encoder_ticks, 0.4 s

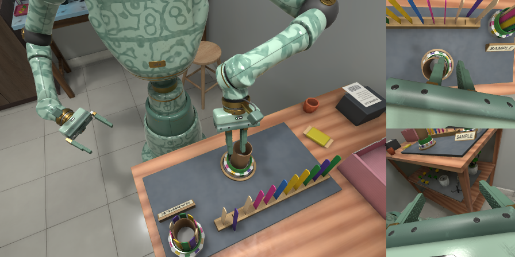R joints -22 41 -7 98 -70 50 -115, 323 -241 848, 50 80 -33, 83 -55 -6, 110. L joints 74 46 -89 110 -158 87 47, 504 207 965, 43 2 -90, 4 -100 0, 25. Torso joints 402. Base. Camera 803 70 1495, -59 4 -81, 12 99 -4
1801,2514,1963,3164,1248,2615,744,110,2893,2576,1033,3300,254,3038,2585,25,402,0,0,2048

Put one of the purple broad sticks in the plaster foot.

1801,2514,1963,3163,1248,2615,744,110,2941,2435,1027,3063,295,2999,2576,25,402,0,0,2048
